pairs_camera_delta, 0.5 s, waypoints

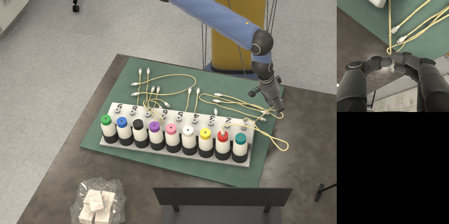R 431 -32 1885, 36 52 77, -32 -71 63, 0, tips 0 -13 160, 15 4 161, -15 14 160. Base. Camera 1548, -8 -64 -77

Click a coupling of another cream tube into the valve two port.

position x=+78 y=-38 z=+0 rotation rx=-0.2 ry=-0.2 rz=-0.6 thumb thumb_x=+0 thumb_y=+16 thumb_z=-11 index index_x=+0 index_y=-11 index_z=-8 middle middle_x=+0 middle_y=-13 middle_z=-6 | base forward=+0 left=+0 turn_left=+0.0
